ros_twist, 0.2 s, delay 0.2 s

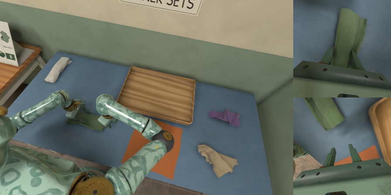R 403 -124 103, 0 0 -100, 94 -34 0, 41. L 425 63 20, 1 -43 -90, -100 -1 -1, 50. Base. Camera 136 -342 874, 53 8 -85, 24 -97 5

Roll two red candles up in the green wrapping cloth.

right_twist: {linear: {x: 0.000, y: 0.000, z: 0.000}, angular: {x: 0.00, y: 0.00, z: 0.00}}
right_gripper: {position: 0.041}
left_twist: {linear: {x: -0.005, y: 0.009, z: 0.124}, angular: {x: 0.00, y: 0.00, z: 0.04}}
left_gripper: {position: 0.044}
cmd_vel: {linear: {x: 0.000, y: 0.000}, angular: {z: 0.00}}
